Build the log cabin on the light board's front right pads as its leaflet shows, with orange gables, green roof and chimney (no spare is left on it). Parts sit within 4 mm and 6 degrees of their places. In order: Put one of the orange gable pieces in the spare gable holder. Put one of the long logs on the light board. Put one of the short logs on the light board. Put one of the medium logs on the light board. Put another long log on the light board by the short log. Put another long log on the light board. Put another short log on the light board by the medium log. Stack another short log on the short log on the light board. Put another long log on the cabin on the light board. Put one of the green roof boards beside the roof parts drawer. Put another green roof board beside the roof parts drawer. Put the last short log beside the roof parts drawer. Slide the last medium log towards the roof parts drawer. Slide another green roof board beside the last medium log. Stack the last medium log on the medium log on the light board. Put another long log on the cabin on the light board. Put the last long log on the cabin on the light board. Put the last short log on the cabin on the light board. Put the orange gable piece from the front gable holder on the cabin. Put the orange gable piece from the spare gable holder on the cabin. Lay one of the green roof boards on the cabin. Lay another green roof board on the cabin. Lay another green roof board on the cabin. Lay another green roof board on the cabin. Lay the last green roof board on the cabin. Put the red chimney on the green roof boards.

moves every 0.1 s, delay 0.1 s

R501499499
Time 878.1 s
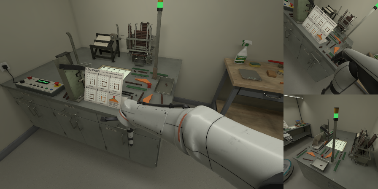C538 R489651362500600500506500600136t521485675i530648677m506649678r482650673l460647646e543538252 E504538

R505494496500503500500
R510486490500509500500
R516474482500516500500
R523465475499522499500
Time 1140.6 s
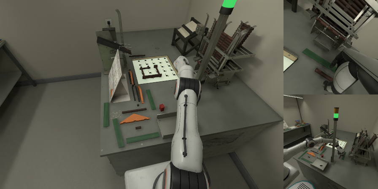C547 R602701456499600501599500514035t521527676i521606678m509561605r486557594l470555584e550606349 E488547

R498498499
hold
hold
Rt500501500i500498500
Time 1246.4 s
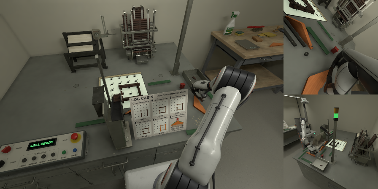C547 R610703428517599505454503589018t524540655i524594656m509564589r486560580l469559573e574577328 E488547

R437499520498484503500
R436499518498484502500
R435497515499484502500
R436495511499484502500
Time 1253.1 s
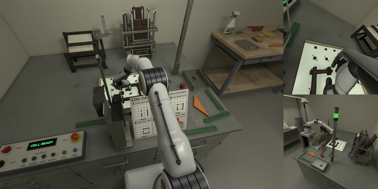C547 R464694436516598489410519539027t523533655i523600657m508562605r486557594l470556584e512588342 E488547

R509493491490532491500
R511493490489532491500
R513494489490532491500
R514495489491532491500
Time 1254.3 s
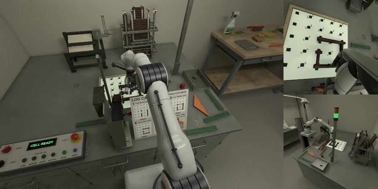C547 R477689420483581443535559573027t523533655i523600657m508562605r486557594l470556584e510580338 E488547

R513498485493533490500
R513498485493532490500
R513499484492532491500
R512499484492533491500
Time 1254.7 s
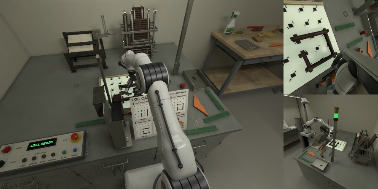C547 R483688413464579450576556533027t523533655i523600657m508562605r486557594l470556584e511579338 E488547

R511498484492532490500
R511498484492532490500
R511499484492532490500
R511500484492533490500
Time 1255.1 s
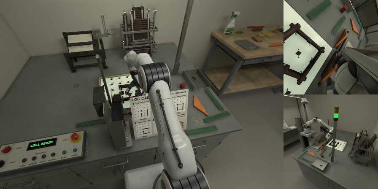C547 R486687409454580462588546492027t523533655i523600657m508562605r486557594l470556584e512580338 E488547

R510501484491532490500
R510502484491532490500
R510504484491533490500
R509505485491532491500
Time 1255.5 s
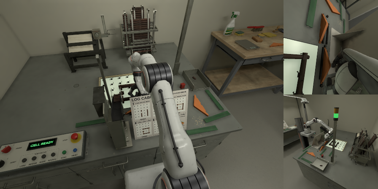C547 R490688403451585478577530444027t523533655i523600657m508562605r486557594l470556584e515581339 E488547

R508507486490532491500
R508509488490531491500
R507511489490530491500
R506511491492526493500
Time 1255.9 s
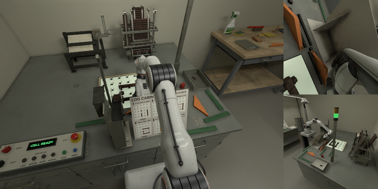C547 R494693398457590490539508408027t523533655i523600657m508562605r486557594l470556584e520584342 E488547

R505509494494519495500
R504505497496512497500
R502502498
hold
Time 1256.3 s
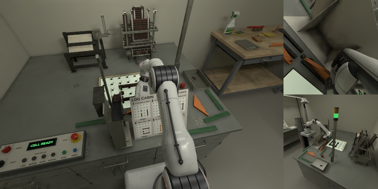C547 R496696397461592493520500402027t523533655i523600657m508562605r486557594l470556584e522586343 E488547

R500499499
hold
Rt501507500i501495500
hold
Ri501495500
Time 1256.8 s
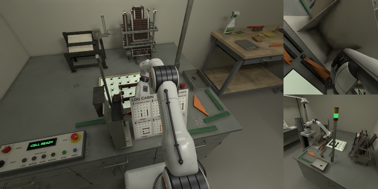C547 R496696397460592492520501402022t524536655i524598657m508562605r486557594l470556584e522586343 E488547

Ri500495500
hold
Rt500501500
Rt499498499
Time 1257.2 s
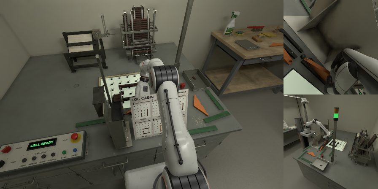C547 R496696397460592492520501402015t524541655i524593657m508561605r486557594l470556584e522586343 E488547

Rt500500499i501496499m500501499r500500499l500500499
Ri500498500m500501501r499500500l500500501
Ri500498499m500501500l500499500
R499503499t500502501i499500500m500500501r500500501l500500501
R498509499500499500500
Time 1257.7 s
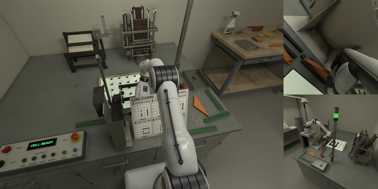C547 R496696397460592493520501402015t524540654i524591656m508562605r485557593l469555585e522586344 E488547

R498513499
R499513500
R500511499
R500507499
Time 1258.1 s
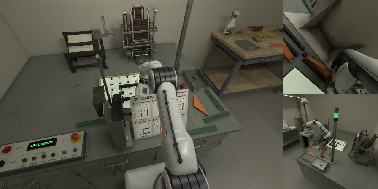C547 R495701397461592492521500402013t524542655i524592657m509562605r486557594l469556585e521590345 E488547

R501503499
hold
hold
hold
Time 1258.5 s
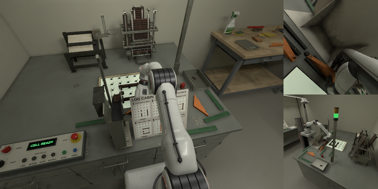C547 R495704397461592492521500402013t524542655i524592657m509562605r486557594l469556585e521591345 E488547

Rt500504500i501495500
hold
Rt500504500i501495500
Rt500503500i500495500
Ri500495500
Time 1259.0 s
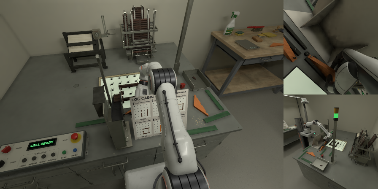C547 R495704397461592492521500402008t524545655i525587657m509562605r486557594l469556585e521591345 E488547

Rt500503500i500494500
Rt500503500i501494500
Rt500504499i501494499
Rt500500499i500498499
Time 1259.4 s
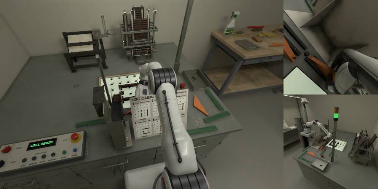C547 R495704397461592492521500402002t524548655i526582658m509562605r486557594l469556585e521590345 E488547

R500500499t501503498i501496497m500500498r500501497l501500498
Rt501506497i501494496m500500495r500500496l501501496
Rt501507497i501493496r500500496
Rt501508497i501492497m500500495r500500496l501501496
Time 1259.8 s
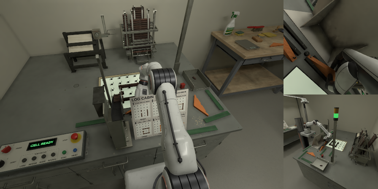C547 R495704397461592492521500402001t525549654i526581657m509562603r486557592l470556583e521591345 E488547

Rm500500496r500500496l501501497
Ri501493497m500500496r500500496l501501497
Rm500500496r500501496l500501497
R501494499m500500496r500501496l500501497
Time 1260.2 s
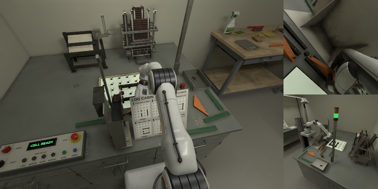C547 R495704397461592492521500402001t525549654i526580657m509562597r486557587l470557579e521591345 E488547

R501485499m500500496r500501496l500501497
R500479500502496501500m500500496r499501496l500501497
R498479502504490503500
R496481503506482504500m500501497r499502498l500501498
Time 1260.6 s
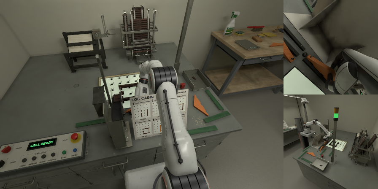C547 R495699397460591492523502403001t525549654i526580657m509562592r486558582l470559575e521587344 E488547

R496484505508474505500
R494486507509469506500
R494487508509467506500m500501499r500502499l500500499
R493488509509466506500
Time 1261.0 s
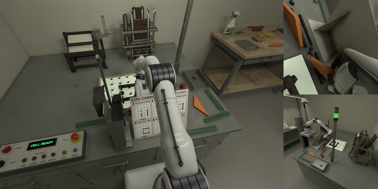C547 R493691399456589487555516418001t525549654i526580657m509563589r486560580l469560573e517582340 E488547

R493489509508466506500
R492490511508467506500
R492491513507467506500
R491493513507466507500
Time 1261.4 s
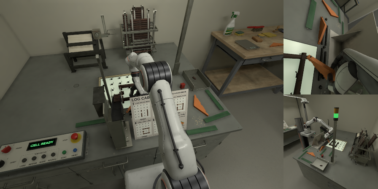C547 R489687403457587475586531459001t525549654i526580657m509564589r486561580l468560572e513577337 E488547

R490495515507466507500
R490494515507467507500
R490495515507467507500
R490495515506467507500
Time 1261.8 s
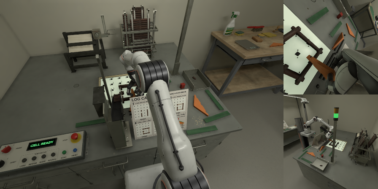C547 R485684409464585462590542510001t525549654i526580657m509564589r486561580l468560572e510575334 E488547

R489495514506467507500
R489495514506467507500
R489494513506466506500
R489494513507466506500
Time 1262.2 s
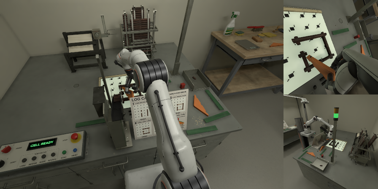C547 R481683415479585453568548556001t525549654i526580657m509564589r486561580l468560572e508573333 E488547

R488494513507467506500
R488494513507467506500
R489494512507467506500
R489495512508467506500
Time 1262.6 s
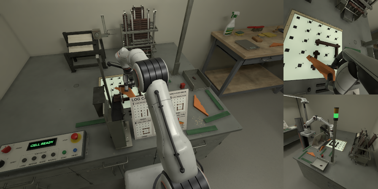C547 R477681421498588453526546585001t525549654i526580657m509564589r486561580l468560572e508571331 E488547

R489495512508466506500
R489495510508467505500
R489496510508468506500
R489498509509467506500
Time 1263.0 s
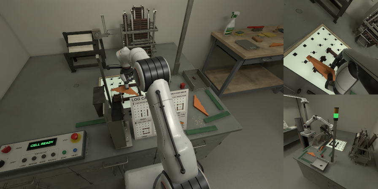C547 R472679427514593466475537590001t525549654i526580657m509564589r486561580l468560572e509569330 E488547

R490500509509467505500
R490501508510468505500
R491502508510470505500
R493502507510471505500
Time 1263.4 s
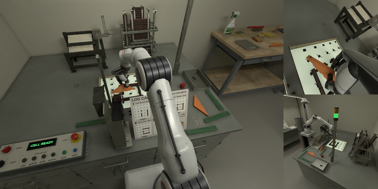C547 R468679433522597488432524569001t525549654i526580657m509564588r486561580l468560572e511569330 E488547

R493503506510472505500
R493504506510472505500
R494505506511473505500
R494506505511473505500
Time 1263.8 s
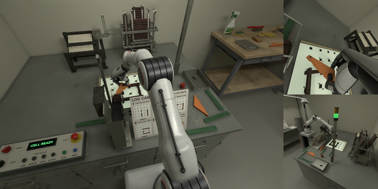C547 R464681437518598513407512535001t525549654i526580657m509564588r486561580l468560572e512571332 E488547

R494508504511473506500
R495509505511474506500
R496510504510478506500
R497508503507484505500
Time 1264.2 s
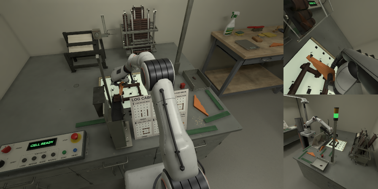C547 R460684441502594534400504496001t525549654i526580657m509564588r486561580l468560572e514575336 E488547

R500504502504492503500
R501501500501497502500
hold
hold
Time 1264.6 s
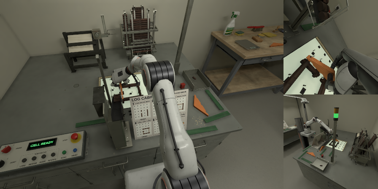C547 R458686442492591541402500480001t525549654i526580657m509564588r486561580l468560572e516578338 E488547

R500505499499501501500
R500511499498500502500
R501514499
R501512499
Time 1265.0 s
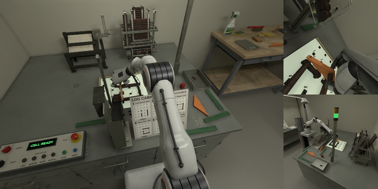C547 R458689442491592539402499480001t525549654i526580657m509564588r486561580l468560572e516580339 E488547

R501510499
R501507499
hold
R501503498
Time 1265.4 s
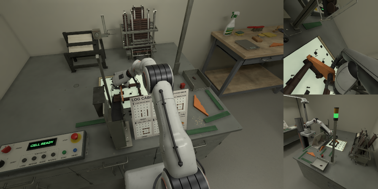C547 R458693442490592539402498480001t524549654i526580657m509564588r486561580l468560572e516583341 E488547

hold
hold
hold
hold
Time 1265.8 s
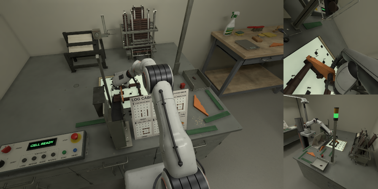C547 R458694442490592539402498480001t524549654i526580657m509564588r486561580l468560572e516583341 E488547

Rt501504499i501496498
Rt501500500i500499500
Rt500499500i500501500
Rt500498500i500502500
Rt500498500i500502500
Rt500497500i500503500
Rt500492500i499509500m500499506r500497504l501497503
Rt500494500m500499508r500496505l500498504
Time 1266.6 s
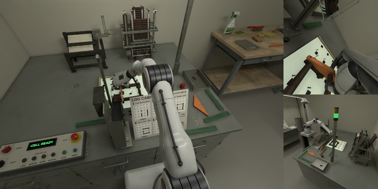C547 R458694442490592539402498480006t524546654i526583657m509564588r486561580l468560572e516583341 E488547

Rt500498500m500501510r500497509l501497508
Rt500501500m500500509r500499506l501499505
Rm500499508
Rm500500503r500500503l501500502
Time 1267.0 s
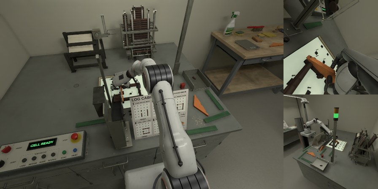C547 R458694442490592539402498480015t524541654i525591657m509563599r486557588l469556579e516583341 E488547

Rm500500503r500500503l500500502
Rm500500502r500500503l500500502
R501494499r500500503l500500502
R501485499l501500502
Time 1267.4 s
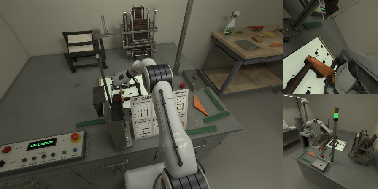C547 R458694442490592539402498480014t524542654i525592657m509562605r486557592l469556582e516583341 E488547

R502479500499503500500r500500502l501500502
R505478500497508499500
R510481501493515498500l500499501
R515485502490523497500
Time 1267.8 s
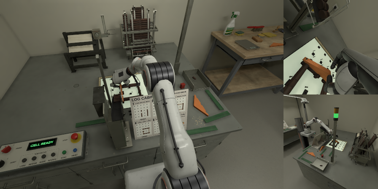C547 R459687442493592538401498486014t524542654i525592657m509562605r486557594l470556584e516579338 E488547

R517488502488529497500
R517490502489531497500
R518491502490531497500
R518493502492530498500
